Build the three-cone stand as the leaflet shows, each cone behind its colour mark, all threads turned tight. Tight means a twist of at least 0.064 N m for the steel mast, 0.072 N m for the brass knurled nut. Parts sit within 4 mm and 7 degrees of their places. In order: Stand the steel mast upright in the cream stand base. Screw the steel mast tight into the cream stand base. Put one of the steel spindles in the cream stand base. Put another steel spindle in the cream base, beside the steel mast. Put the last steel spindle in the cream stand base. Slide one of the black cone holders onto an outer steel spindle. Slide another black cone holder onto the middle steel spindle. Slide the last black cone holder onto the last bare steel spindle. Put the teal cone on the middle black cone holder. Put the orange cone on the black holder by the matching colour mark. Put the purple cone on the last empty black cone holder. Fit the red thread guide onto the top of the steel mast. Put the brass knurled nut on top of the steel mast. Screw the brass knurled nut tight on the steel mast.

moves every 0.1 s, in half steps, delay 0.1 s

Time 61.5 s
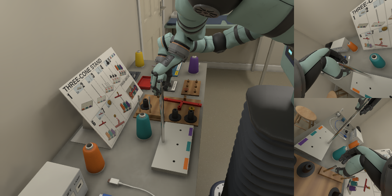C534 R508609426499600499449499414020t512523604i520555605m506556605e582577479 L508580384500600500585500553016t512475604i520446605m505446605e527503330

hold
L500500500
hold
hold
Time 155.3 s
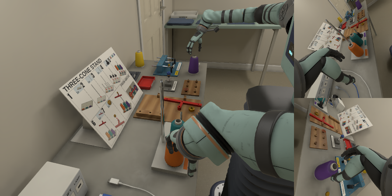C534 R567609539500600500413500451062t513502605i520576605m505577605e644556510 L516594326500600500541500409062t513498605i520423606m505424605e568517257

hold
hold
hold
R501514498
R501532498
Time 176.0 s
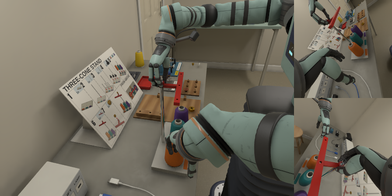C534 R508574384507599490433497426012t513526605i520550605m505550605e561543466 L516594326500600500541500409062t513498605i520423606m505424605e568517257

Rt500498500i500503500m500503500
Rt500497500i500503500m500503500
Rt500492500i500509500m500509500
Rt500489500i500513500m500513500
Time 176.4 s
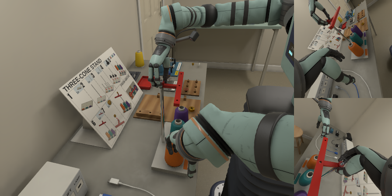C534 R508574384507599490433497426018t513523605i520553605m505553605e561543466 L516594326500600500541500409062t513498605i520423606m505424605e568517257

hold
Rm501507500
hold
hold
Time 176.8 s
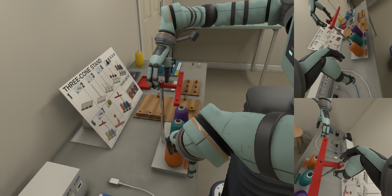C534 R508574384507599490433497426039t513513605i520565605m505565605e561543466 L516594326500600500541500409062t513498605i520423606m505424605e568517257

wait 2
R503486503
R505462503
R506454506500498500500
R508464514501494502500
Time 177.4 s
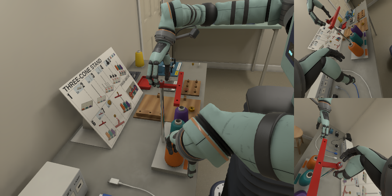C534 R508570384507599490433497426040t513513605i520565605m506566605e560541466 L516594326500600500541500409062t513498605i520423606m505424605e568517257

R512478534503490503500
R522488560503486503500
R531502582502484501500
R537518593502484501500
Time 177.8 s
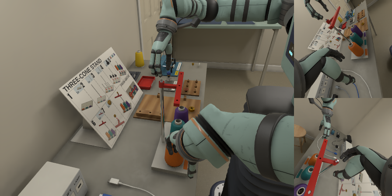C534 R510565391506600492439497421040t513513605i520565605m506566605e563539472 L516594325500600500541500409062t513498605i520423606m505424605e568517257

R539536593503484503500
R540552584503484503500
R538570572502484501500e552558547
R536582558502486501500
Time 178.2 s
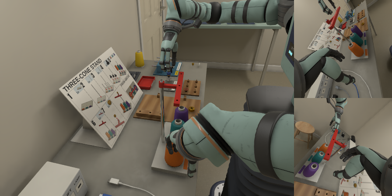C534 R518573411504600495449497414040t513513605i520565605m506566605e574546487 L516594326500600500541500409062t513498605i520423606m505424605e568517257

R537590545502486501500
R536594535502488501500
R536598529502488501500
R536598523503488503500
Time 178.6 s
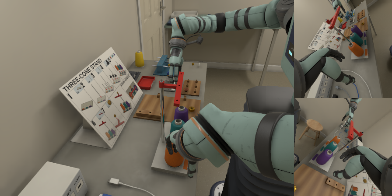C534 R525593422503600496458498409040t513513605i520565605m506566605e585560494 L516594326500600500541500409062t513498605i520423606m505424605e568517257

R538596522503490503500
R542594523502490501500
R547590525502490501500
R552582532503490503500
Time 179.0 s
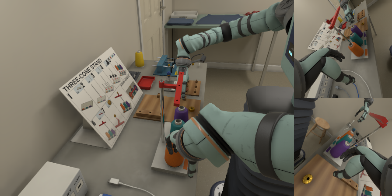C534 R533615427502600498466499406040t513513605i520565605m506566605e595572495 L516594326500600500541500409062t513498605i520423606m505424605e568517257

R550566535502492501500
R543546531502494501500
R530526522
R514510511
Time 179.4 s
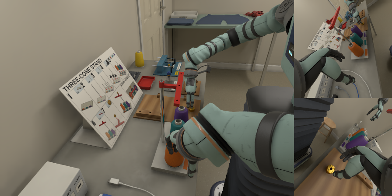C534 R544630433500600500472500404040t513513605i520565605m506566605e607578498 L516594326500600500541500409062t513498605i520423606m505424605e568517257

hold
hold
hold
hold
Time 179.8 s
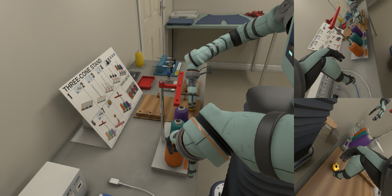C534 R545632435500600500472500404040t513513605i520565605m506566605e609578498 L516594326500600500541500409062t513498605i520423606m505424605e568517257

hold
R500496500
hold
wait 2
R502514499
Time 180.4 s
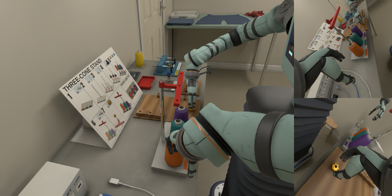C534 R545632435500600500472500404040t513513605i520565605m506566605e608578498 L516594326500600500541500409062t513498605i520423606m505424605e568517257

R502530499
R502532499
R502528499
R502516499
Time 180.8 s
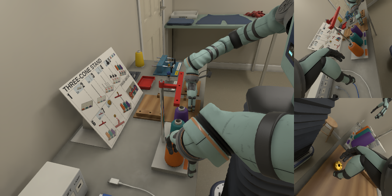C534 R545637435500600500472500404040t513513605i520565605m506566605e609581496 L516594326500600500541500409062t513498605i520423606m505424605e568517257

R502502501500500500500
hold
hold
Rt500504500i500497500m500497500 Lt500498500i500501500m500503500
Rt500506500i500495500m500495500 Lt500492500i500507500m500508500
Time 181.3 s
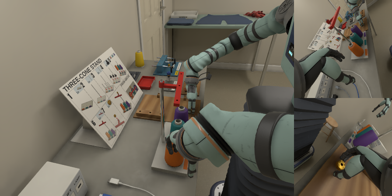C534 R545640434500600500472500404040t513513605i520565605m506566605e609582496 L516594326500600500541500409062t513498605i520423606m505424605e568517257

Rt500506500m500495500 Lt500489500i500510500m500512500
Rt500505500i500495500m500495500 Lt500489500i500510500m500507500
Rt500505500i500495500m500495500 Lt500497500i500503500m500505500
Rt500505500i500495500m500495500 Lt500497500i500504500m500503500
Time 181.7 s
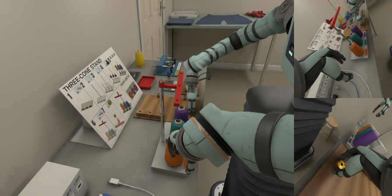C534 R545640434500600500472500404028t513519605i520560605m506560605e609582496 L516594326500600500541500409041t513488605i520433606m505434605e568517257

Rt500505500i500495500m500495500 Lt500500499i500502500m500501500
Rt500500499m500499500 Lt500495499i500504499m500503499
Rt500504499i499498500m500498499 Lt500501500i500501500m500501500
Rt501509497i499497499m500497498 Lt500496500i500503500m500503500
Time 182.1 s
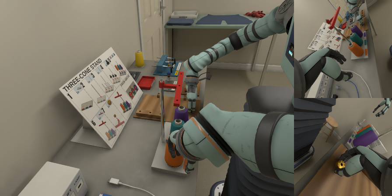C534 R545639434500600500472500404024t513520605i521556606m506557606e609582496 L516594326500600500541500409036t513485604i520436605m505436605e568517257

R500494500500498500500t501510498i499498499 L503496503502500499500t500500501i501500500m500499500
R499476498500492500500i499497499m500496499 L502488512508492491500t500499500m500499500
R495456497500484500500 L498478521516484485500i500499500
R486442494500474500500 L497472526519482482500
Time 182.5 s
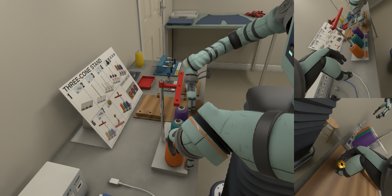C534 R544636434500600500476500403022t513522604i520556605m506557605e608581496 L516593328504600504545502411035t513485605i520437605m505436605e568517257

R474432489498466501500i500496499 L498472528519482480500
R465422488500464500500t500509498i500495499m499495498 L498474528521482479500
R458416486500466500500t501511498m499494498 L498474528521480479500
R456412484500466500500i499494499 L500474527521480479500
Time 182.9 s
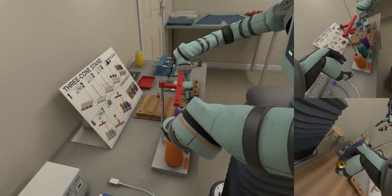C534 R538621432500600500501500400022t513522604i520556605m505557605e597573495 L515587334518596521557507418036t513485604i520436606m505436605e566517257

R456408484500466500500 L500474527521480479500
R459406481500468500500 L500474527521480481500
R461406481500470500500 L500474529521482481500
R463406476500472500500 L502474529521482479500
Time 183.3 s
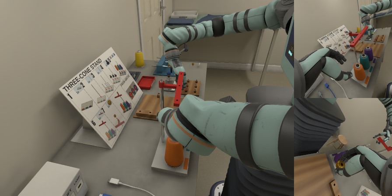C534 R527601428500600500526500403021t513522605i520556606m505557605e581562490 L515582341528588539570509429036t513485604i520436606m505436605e565518258

R465406469500472500500 L500474527521480479500
R466410458500472500500 L500474529521480479500
R468416449501472502500 L502474529521482479500
R471424438501474502500 L502476529519482480500
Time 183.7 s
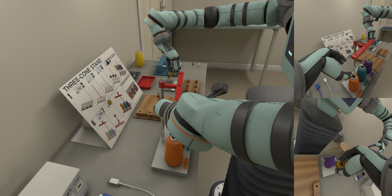C534 R519582420500600500546500411021t513522605i520556606m505557605e568548479 L514576348534575556581506442036t513485604i520436606m505436605e563518258

R474434428500476500500 L502476529519480482500
R475446418500478500500 L502474527519482482500
R475458411499480502500e465476383 L503478524518484484500
R478470413499482502500e476482380 L503486516512490490500
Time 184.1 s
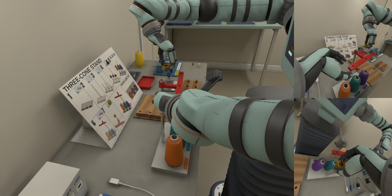C534 R512569403501600500562500422021t513522605i520556606m505557605e558537459 L514571354536561571589501454036t513485604i520436606m505436605e562519259

R481480416501484502500e486476372
R485488431501488502500e500478383 L503496503500500500500
R491492450t500511497i499495498
R499496475501498502500
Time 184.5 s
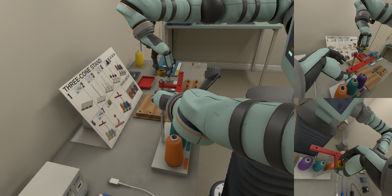C534 R508565386500600500570500429021t513522605i520556606m505557605e554532433 L514570355535557574590500457036t513485604i520436606m505436605e562520259

hold
hold
hold
R505498503
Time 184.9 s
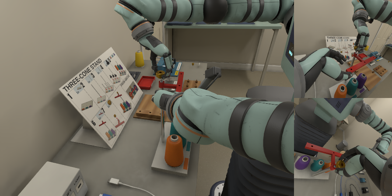C534 R507565384500600500571500429021t512522605i520556605m505557605e555530426 L514570355535557574590500457036t513485604i520436606m505436605e562520259

hold
R507500502
R509506503
R510506505
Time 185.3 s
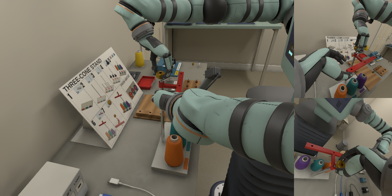C534 R507566384500600500571501429021t512522605i520556605m505557605e555530427 L514570355535557574590500457036t513485604i520436606m505436605e562520259

hold
hold
hold
hold
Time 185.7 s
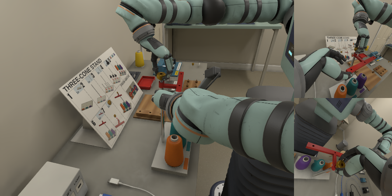C534 R508567384500600500570500429021t512522605i520556605m505557605e554532429 L514570355535557574590500457036t513485604i520436606m505436605e562520259

hold
hold
R507498504
hold
hold
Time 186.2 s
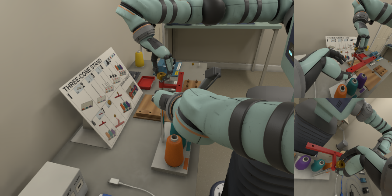C534 R508567384500600500571500429021t512522605i520556605m505557605e554532430 L514570355535557574590500457036t513485604i520436606m505436605e562520259

hold
L510508514
R502498501 L514520527
R502500501 L516522531e477522507
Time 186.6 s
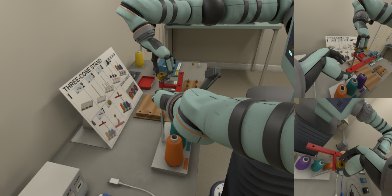C534 R508567384500600500571500429021t512522605i520556605m505557605e554532430 L515571356535557574590500457036t513485604i520436606m505436605e561521259

R503502503 L514518527500502500500e478522509
R505504503 L509510516e485512507
R507502502 Le493506504
R507500502 L505498503
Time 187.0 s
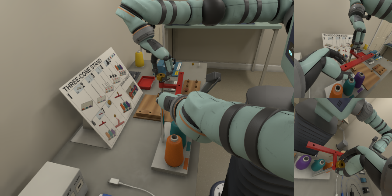C534 R508568384500600500571500429021t512522605i520556605m505557605e554533429 L517576361536557574590500456036t513485604i520436606m505436605e557524260

hold
hold
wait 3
L504496505
hold
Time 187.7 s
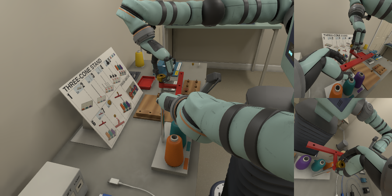C534 R508568384500600500571500429021t512522605i520555605m505557605e554533430 L517576361536557574590500456036t513485604i520436606m505436605e557524260

L503496503
hold
hold
hold
Re500512485
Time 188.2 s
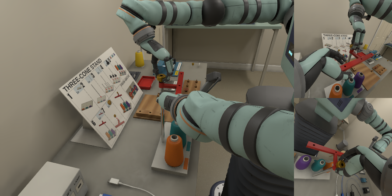C534 R508568384500600500571500429021t512522605i520555605m505557605e554533430 L517576361536557574590500456036t513485604i520436606m505436605e557524261

hold
R504498501500520500500 Lt500495500i500506500m500505500
R504498501500558500500e499548580
R505498503500586500500 Li500506500
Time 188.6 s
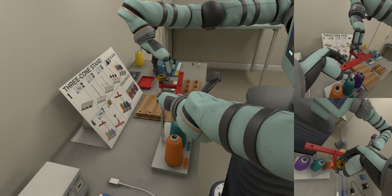C534 R508568384500600501561501421021t512522605i520555605m505556605e554536432 L517576361536557574590500456031t513483604i520439606m505438605e557524261

R505498503498598501500 Lt500496500i500506500m500505500
R504498501498602501500 Lt500496500i500506500m500505500
R504498499498604499500 Li500506500
R502498499498604499500 Lt499496500i500506500m500505500
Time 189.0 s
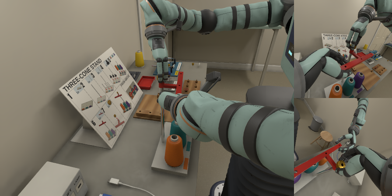C534 R508568384500600501491501400021t512522604i520555605m505557605e557546453 L517576362536557574590500456020t513478604i520446606m505444605e557524261

R502498501500604500500e510484539 Lt499496500i500506500m500505500
R502498501500602500500 Lt500501500i500501499m500505500
R502498499500602500500 Lt500501500m500505500
R502498501500604500500 Lm500505500
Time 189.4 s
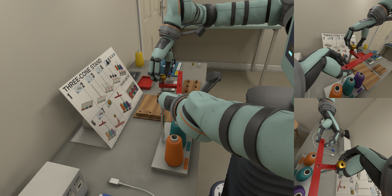C534 R508569384501600501423501436021t512523604i520556605m505557605e559543463 L517576362536557574590500456016t513477605i520449606m505450605e557524261

R502498501500604500500 Lt500497500i500502500m500500499
R502498501500604500500 Lt500492499i499504500m500501499
R501498502500604500500 Lt501488497i499505499m500503498
R502498501500604500500 Li499505498
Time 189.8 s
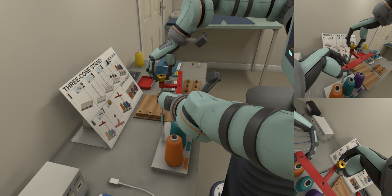C534 R508569383501600499400501509021t512523604i520556605m505557605e557528455 L517576361536557574590500456014t513476605i520449606m506450605e557524261

R503498503502604499500 Lt500492498
R501498504501604498500
R503498503501604498500
R503496503500588500500e523462397
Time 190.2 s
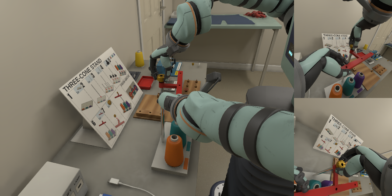C534 R507569384502600499436502577021t512522604i520555605m505557605e557514434 L517576361536557574590500456013t513476605i520450605m506451605e557524261

R502496501501546502500
R505496503501512502500
hold
hold
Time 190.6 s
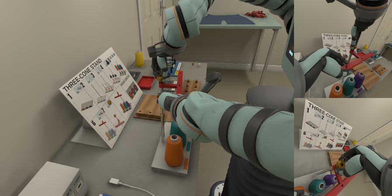C534 R507569384501600499463501593021t512522604i520555605m505557605e560508421 L517576361536557574590500456013t513476605i520450605m506451605e557524261

hold
hold
L505496503
hold
hold
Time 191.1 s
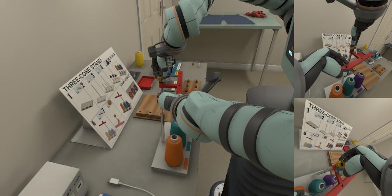C534 R507569384501600499462501593021t512522604i520555605m505557605e560508421 L517576361536557574590500456013t513476605i520450605m506451605e557524261

R504496501500494500500t500509498i500496499m500495498
R504498501500486500500t500504499i500498499m500498499
R505498503498476501500t500499500i500501500m500501500
R503496503498462501500m500501500
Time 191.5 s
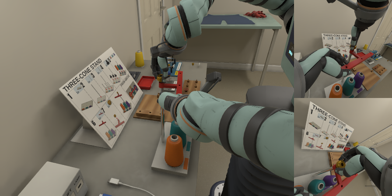C534 R507569384501600499455501589022t513522604i520556605m505557605e560508422 L517576361536557574590500456013t513476605i520450605m506451605e557524261

R503498503500436500500t500498500i500502500m500502500
R505498503500414500500t500498500i500502500m500503500
R505496503498404501500t499497500i500503500m500503500e486552600 Le498504501
R503496503498404501500
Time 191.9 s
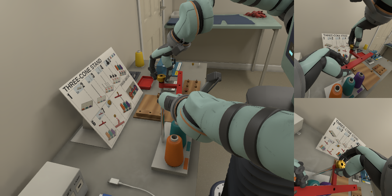C534 R508569384501600500416501555027t513519605i520558605m505560605e558511436 L517576361536557574590500456013t513476605i520450605m506451605e557524261

R503498503499404502500t500498500
R502498501499402502500i500501500
R502498501500402500500
R503498503500404500500
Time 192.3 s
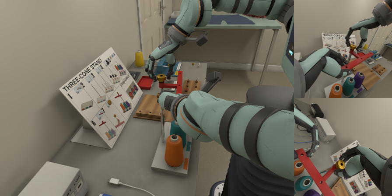C534 R508568384501600500401501484031t513517605i520560605m505561605e557525456 L517576361536557574590500456013t513476605i520450605m506451605e557524260

R503498503498404501500
R502498501498402499500i500501500
R502498501498402501500e498552492
R502498501498404501500
